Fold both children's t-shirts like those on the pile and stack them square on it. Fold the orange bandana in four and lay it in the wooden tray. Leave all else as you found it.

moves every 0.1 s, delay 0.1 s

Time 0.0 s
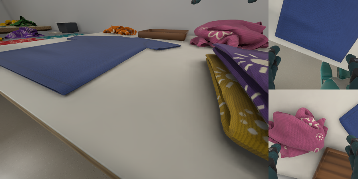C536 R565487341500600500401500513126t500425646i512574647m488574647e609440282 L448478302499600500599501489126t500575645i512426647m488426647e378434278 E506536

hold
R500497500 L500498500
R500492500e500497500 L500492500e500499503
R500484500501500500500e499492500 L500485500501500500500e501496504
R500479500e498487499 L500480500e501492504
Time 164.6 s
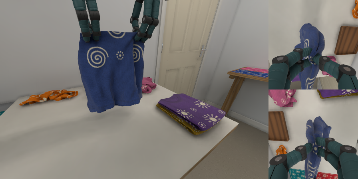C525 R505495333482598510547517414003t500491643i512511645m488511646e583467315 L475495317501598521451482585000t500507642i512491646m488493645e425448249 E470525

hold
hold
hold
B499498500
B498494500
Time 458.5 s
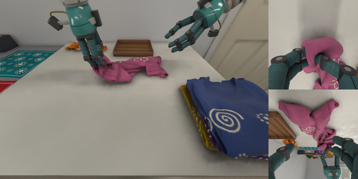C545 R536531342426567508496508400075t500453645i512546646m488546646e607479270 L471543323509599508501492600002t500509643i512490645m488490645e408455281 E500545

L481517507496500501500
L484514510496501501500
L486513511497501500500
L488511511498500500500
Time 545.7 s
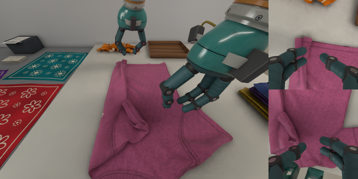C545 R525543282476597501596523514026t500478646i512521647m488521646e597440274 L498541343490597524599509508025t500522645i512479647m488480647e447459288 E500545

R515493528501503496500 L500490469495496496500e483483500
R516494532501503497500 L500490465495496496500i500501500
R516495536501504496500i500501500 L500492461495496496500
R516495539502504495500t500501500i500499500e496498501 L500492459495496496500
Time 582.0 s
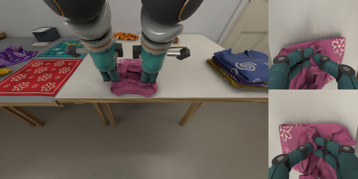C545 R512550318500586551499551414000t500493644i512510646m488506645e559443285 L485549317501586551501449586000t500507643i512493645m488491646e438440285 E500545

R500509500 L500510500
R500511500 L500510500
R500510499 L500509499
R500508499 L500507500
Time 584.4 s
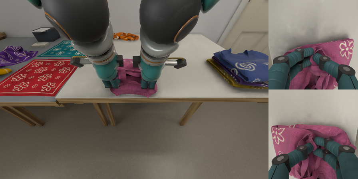C545 R512556318500586551499551414000t500493644i512510646m488506645e559448286 L485555316501586551501449586000t500507643i512493645m488491646e439445287 E500545

hold
hold
hold
L500500500
R500502497 L500500497
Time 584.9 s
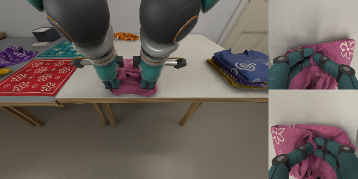C545 R512556318500586551499551414000t500493644i512510646m488506645e559448286 L485556316501586551501449586000t500507643i512493645m488491646e439446287 E500545

R500502495e497499499 L500500495
R500502492 L500501493
R500501490 L500500492
R501502489 L500501489
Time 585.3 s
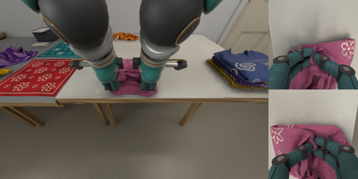C545 R511556316500586551499551414000t500493644i512510646m488506644e558448286 L485556314501586551501449586000t500507643i512493645m488491646e439446287 E500545

R501501489 L500500489
R500501487 L500500489
R500501487 L500501488e504499501
R500501488e497500500 L500501489e505499501
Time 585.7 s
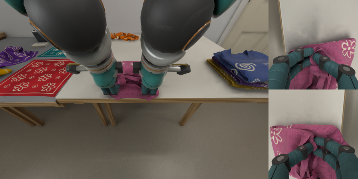C545 R512556311500586551499551414000t500493644i512510646m488506644e559448286 L485556310501586551501449586000t500507643i512493645m488491646e438447287 E500545

R500501490e496499500 L500500491
R500500491 L500499493
R500501493 L500501493
R500501496
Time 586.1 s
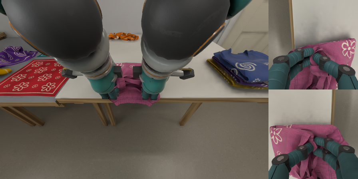C545 R512556307500586551499551414000t500493644i512510646m488506644e558448286 L485556305501586551501449586000t500507643i512493645m488491646e439446287 E500545

hold
hold
hold
R500500501498500500500 L500499502498500500500
R500499502495500500500t500506497i500493497m500497499 L500498503495500500500t500494497i500504498m500506497
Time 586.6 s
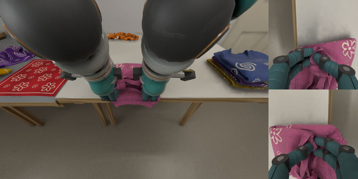C545 R512556306500586551499551414000t500493644i512510646m488506644e558448286 L485556304501586551501449586000t500507643i512493645m488491646e440446287 E500545

R501498503494500500500t500498500i500499499m500503501 L500497504494500500500t500502500i500498500m500500499
R501498503495500500500t500492501i500504500m500508502 L500497504495500500500t500508502i500493501m500495501
R501498503495500500500t500490502i500507501m500511502 L500498503495500500500t500510502i500491501m500493501
R501499503495500500500t500491502m500508502 L500499502495500500500t500510502m500493501
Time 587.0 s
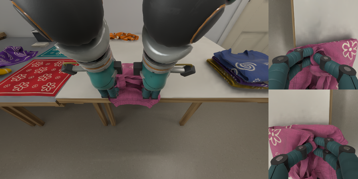C545 R512555307500590544499544410003t500490644i512511646m488508645e559446286 L485555306501590544501456590003t500510644i512491645m488489646e438443286 E500545

R500499502495500500500t500490501i500506501m500507501 L500499502495500500500t500507501i500493501m500494501
R500499502494500500500t500491500i500504500m500504500 L500499502495500500500m500496500
R500499501494500500500t500490500i500505500m500506500 L500499502495500500500t500504500i500495500m500495500
R501499501495501500500t500497500m500504500e498495499 L500499501494500500500
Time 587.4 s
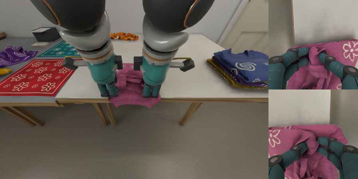C545 R512555308500593536499536407024t500477646i512518647m488518647e560443285 L485554306500593536501464593021t500520646i512482647m488482647e438441286 E500545

R501500501495501499500t500498500i500506500m500506500 L500499501494500500500t500505500i500495500m500495500
R500500500495500500500i500505500 L501499501495500500500e504495499
R500500499 L501500499t500504500i500496500m500497500
R500500497499500500500m500502500 L500501497499500500500
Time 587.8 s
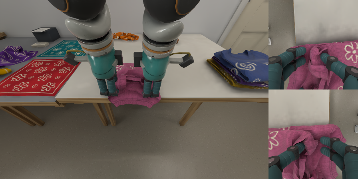C545 R512555308501596530499530404031t500475646i512522647m488523647e560442285 L485554306500596529501471596029t500524646i512477647m488477647e439439285 E500545

R500501493 L500502492
R499502489501500500500i500501500m500501500 L500502489501500500500t500501500m500499500
R500503486i500501500m500501500 L500502486
R500503485501500500500t500499500i500502500m500502500 L500503485501500500500t500501500i500499500m500498500
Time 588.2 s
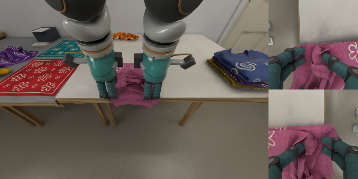C545 R512555305501596529499529404033t500474646i512524647m488524647e560442285 L485554303500596529501471596034t500526646i512475647m488476647e439439285 E500545

R500503486503500500500e495501500 L500503485503500500500e504503500
R500503486504500500500t500497500i500503500m500503500 L500503486504500501500t500502500i500497500m500497500
R501503487506500499500i500502500m500502500 L499503487506500501500m500498500
R501504487507500499500t500496500i500503500m500503500 L500505486507500500500t500503500i500496500m500497500
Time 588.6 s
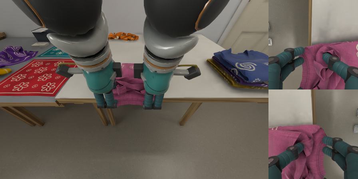C545 R512556299500594533499533406037t500472646i512526647m488526647e559443285 L485555297500594533501467594036t500527646i512474647m488474647e440441285 E500545

R500504488508500500500 L500505487508500500500
R499504487508500500500t500496500i500503500m500503500 L500504488508500500500t500504500i500497500m500497500
R500505487508500500500t500498500 L500505487508500500500
R500504488508500500500t500498500i500503500m500503500 L500505487508500500500t500503500i500497500m500497500
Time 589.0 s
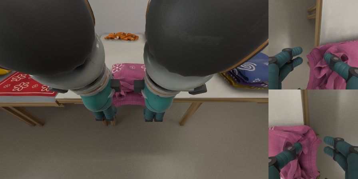C545 R512558292501589545499545411045t500468646i512530647m488530647e555450286 L485557291500589545501455589044t500531646i512470647m488470647e442449287 E500545

R500505487508499500500e494522502 L500506487508500500500t500502500e506523503
R500505489508500500500i500502500e497524502 L500505488508500500500e505524502
R500503493505500500500 L501503493e503515501
Rm500501500
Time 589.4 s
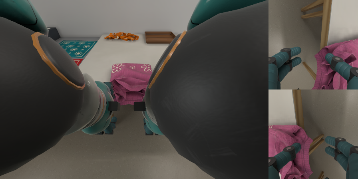C545 R512560288501584555499555416048t500467646i512532647m488532647e553457287 L485559287500584555501445584048t500533646i512468647m488468647e444456288 E500545

R500501499500500500500 L500500500
hold
hold
hold
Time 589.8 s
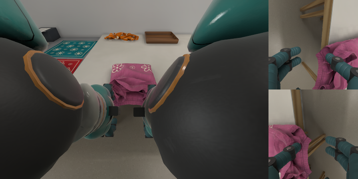C545 R512560287501583556499556417049t500467646i512532647m488532647e552458287 L485559286500583555501445583048t500533646i512468647m488468647e445457288 E500545

R500499500
L499499500
hold
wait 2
R501494503t500498500i500502500m500502500 L501495503t500502500i500498500m500498500e492501500
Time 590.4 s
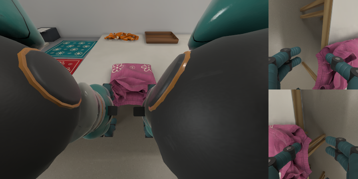C545 R512560287501583556499556417049t500467646i512532647m488533647e553458287 L485559286500583555501445583048t500533646i512468647m488468647e444457288 E500545

R502489506t500496500i500504500m500504500 L502489507t500504500i500496500m500496500e485500500
R502487507 L501488508e487495500
R502488508t500497500i500503500m500503500 L501489508t500503500i500497500m500496500e493491499
R502489507t500497500i500503500m500503500 L501489507t500503500i500497500m500497500e497489499
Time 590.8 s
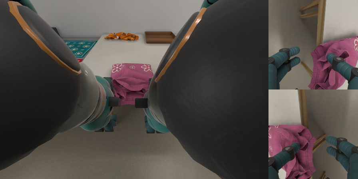C545 R513556289501583556499556417054t500464646i512535647m488535647e555454287 L485555288500583555501445583054t500536646i512465647m488465647e440456288 E500545

R502491506t500496500i500504500m500504500 L501491507t500504500i500496500m500496500e497490498
R501494506i500504500 L500494506m500496500e498493499
R500494507t500496500i500504500m500503500 L500495507501500500500t500504500i500496500m500496500
R501498505t500496500i500504500m500504500 L500499505t500504500i500496500m500496500
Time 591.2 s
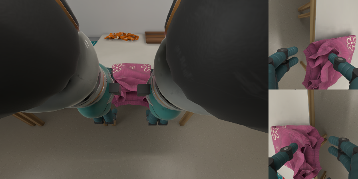C545 R513552292501583556499556417062t500460646i512539647m488539647e557449286 L485551292500583556501444583061t500540646i512461647m488461647e438451288 E500545

R500499504501500500500t500496500i500504500m500504500 L500499505501500500500t500504500i500496500m500496500
R500501504502500500500t500495500i500505500m500506500 L500500504502500500500t500505500i500495500m500495500
R500501503502500500500m500504500 L500500503502500500500
R500501503502500500500t500494500i500506500m500506500 L500500503502500500500t500506500i500494500m500494500
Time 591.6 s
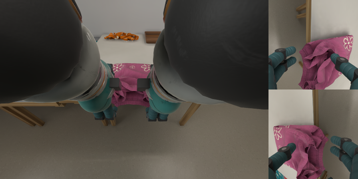C545 R513551294501582557499557418070t500456646i512543647m488543647e557449286 L485551294500582557501443582070t500544646i512457647m488457647e438451288 E500545

R500500503502500500500t500496500i500504500m500504500 L500501503t500504500i500496500m500496500
R500500503t500494500i500507500m500506500 L500501502501500500500t500506500i500493500m500494500
R500501503502500500500t500497500i500504500m500504500 L500501502502500500500t500503500i500496500
R500501503t500494500i500507500m500507500 L500501503502500500500t500506500i500493500m500493500
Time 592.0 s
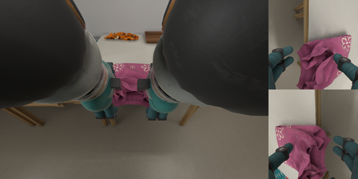C545 R513551296501580559499559420084t500449646i512550647m488549647e557450286 L486551295500581559501441581083t500551646i512450647m488451647e438452288 E500545

R500501502502500500500t500497500i500503500m500503500 L500501503502500500500t500503500i500497500m500497500
R500501503t500493500i500507500m500507500 L500501503t500507500i500493500m500493500
R500502503501500500500t500497500i500502500m500503500 L500502503501500500500t500503500i500498500m500498500
R500501504502500500500t500493500i500507500m500507500 L500501504502500500500t500507500i500493500m500493500
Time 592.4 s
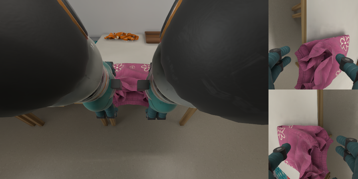C545 R513552297501579561499561421092t500445646i512554647m488554647e557451287 L486551296500579561501439579092t500555646i512446647m488446647e439453288 E500545

R500502504502500500500t500497500i500503500m500503500 L500502505502501500500t500503500i500497500m500497500
R500504505502500500500t500495500i500506500m500505500 L500504505502501500500t500506500i500494500m500494500
R500507506502500500500i500503499e496505500 L500507506502500500500t500503500i500497500m500497500
R500511507502500500500t500496499i500504499m500504499 L500510507502500500500t500504500i500496500m500496500
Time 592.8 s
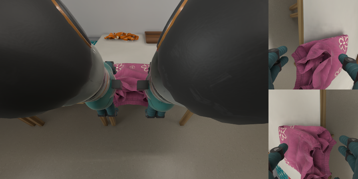C545 R513553299501577564499564423103t500439646i512560647m488560647e557452287 L486552298501577563501437577103t500561646i512440647m488440647e439454288 E500545

R500513508502500500500t500497500 L499513507503500500500m500497499e505511500
R500515508502500500500t500497500i500503500m500503500 L499516507t500503499i500497499m500497499e506513501
R500515508502500500500m500502500 L500515508502500500500t500502500i500498500
R500510504 L500510505
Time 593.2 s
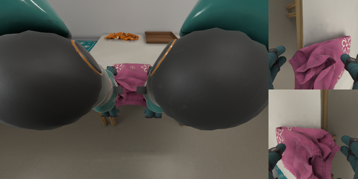C545 R514558303501575566499566425112t500435646i512564646m488564646e555457287 L486558302501575566501434575111t500565646i512437647m488436647e440459288 E500545

R500502502501500500500 Li500499500
hold
hold
hold
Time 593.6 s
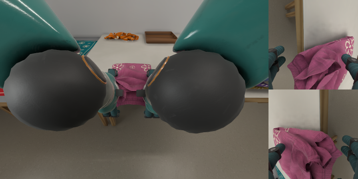C545 R514561304501574567499567426114t500434646i512565646m488565647e555460287 L486560303501574567501433574114t500566646i512435647m488435646e440462289 E500545

hold
R497505498t500501500i500499500 L499504498t500499500i500501500
R494509496t500502500 L499508496m500501500
R494509494t500501500m500499500 L499508495t500495501i500503501m500504501
R496506494m500499500 L499505495t500498500i500502500m500502500
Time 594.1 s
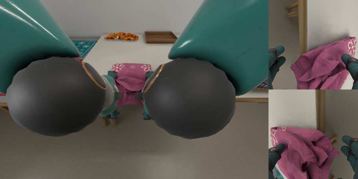C545 R512563303501574567499567426113t500435646i512564647m488565647e554462287 L485562302501575567501433575113t500566646i512436647m488436646e440464289 E500545

R498503494t500504501i500496501m500496501e495503499 L499504493t500496501i500504501m500504501
R500502493t500502500i500497500m500497500e496501499 L500502492t500499499i500502499m500501499
R501501491t500504501i500496501m500497501e497502499 L501501492t500497500i500502500m500503500
R501501490t500501500i500498500m500498500e498503500 L501501491t500500499i500501499m500501499
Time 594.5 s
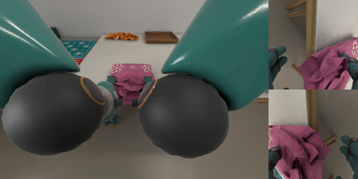C545 R511565300501574567499567426108t500437646i512562647m488562647e551464287 L485564299501575567501433574106t500562646i512439647m488439647e441466288 E500545

R501500490t500501500i500498500e498503500 L500501490t500498500i500502500m500503500
R501500491t500506501i500495501m500495501e498503500 L500500490t500493501i500506501m500506501
R501500490t500500499i500501500m500501500e498503500 L500500491t500499500i500501500m500502500
R501500490t500505500i500497500m500497500e498503499 L501501490t500495501i500505501m500505501
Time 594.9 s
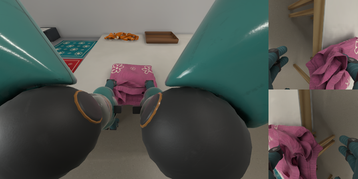C545 R512565296501574567499567426103t500439646i512559647m488560647e551466287 L485564295501574567501433574101t500560646i512441647m488442647e442467288 E500545

R501500491t500500499i500499499m500500499e498503499 L500500490t500501500i500500499m500501500
R501500491t500501500i500499500 L500499490t500494500i500504500m500505500
R501500490t500507500i500496500m500496500 L500500490t500501499i500499499m500500499
R501499491t500504500i500497500m500496500e504508500 L500500491t500495500i500504500m500504500
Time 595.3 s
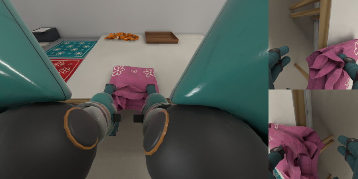C545 R512565292501574567499567426099t500441646i512557647m488558647e550467286 L485564291501575567501433575095t500557646i512445647m488446647e443469288 E500545

R501500491t500501500i500501500m500500499 L500500491t500499500i500501500m500499500
R502500491t500502500i500498500m500497500 L500500490t500496500i500503500m500504500e507503500
R502499491t500500499 L501499490t500498500m500501500
R502499491t500502500i500498500 L500499491t500497500i500503500m500503500
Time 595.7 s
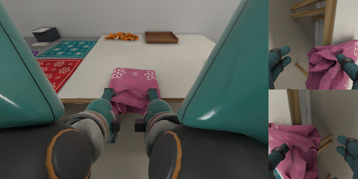C545 R513564287501574567499567426093t500445646i512555647m488555647e550470287 L485564286501575567501433574089t500554646i512447647m488449647e446471288 E500545

R501499495t500508500i500493500m500492500 L500500494t500490500i500508500m500508500
Rt500501500i500499500m500499500 Lt500500499i500501500m500499500
Rt500507500i500495500m500495500 L500500500i500498500
Rt500497500i500502500m500503500
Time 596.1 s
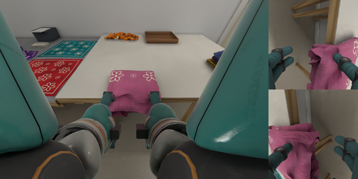C545 R513564285501574567499567426083t500450646i512550647m488549647e550471286 L485564284501574567501433574079t500548646i512452647m488453647e446472288 E500545

Lt500502500
hold
hold
hold
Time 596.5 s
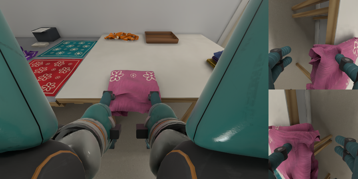C545 R513564285501574567499567426087t500448646i512552647m488552647e550471286 L485564284501575567501433575088t500553645i512448647m488449647e446472288 E500545

hold
hold
hold
R500496501t500499500m500501500 L500495501t500501500i500499500m500498500
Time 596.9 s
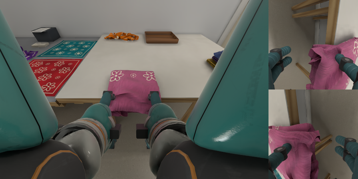C545 R513564285501574567499567426088t500447646i512552647m488552647e550471286 L485564284501574567501433574088t500553645i512448647m488449647e446472288 E500545

R501492502t500498500i500502500m500502500 L500491503t500502500i500498500m500497500
R501491504 L501491505
R500494505500499501500t500497500i500503500m500502500 L501493506t500503500i500497500m500498500
R500497506 L500496506501500500500t500502500i500498500
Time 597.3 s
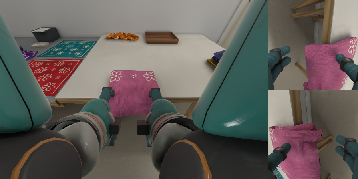C545 R513562286501574567499567426090t500446646i512553647m488553647e551468287 L485561285501574567501433574091t500554645i512447647m488446647e445469288 E500545

R500499507501500500500t500497500i500502500m500502500 L499498507t500502500i500498500m500498500
R500501509502500500500e497498499 L499501510502500500500
R500503510503500500500t500498500i500502500m500503500 L500503511503500500500t500502500i500498500m500497500
R500505510503500500500 L500505509503500500500
